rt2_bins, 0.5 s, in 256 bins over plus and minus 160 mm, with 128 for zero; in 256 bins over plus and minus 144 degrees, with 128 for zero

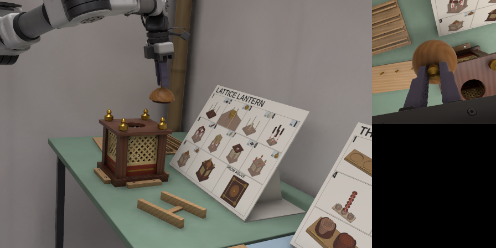R 704 -61 267, 18 -1 -98, -4 -100 0, 17. Base. Camera 160 -1197 420, 48 85 -22, 88 -47 9

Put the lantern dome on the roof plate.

0 56 83 142 128 128 130 254 128 128 128
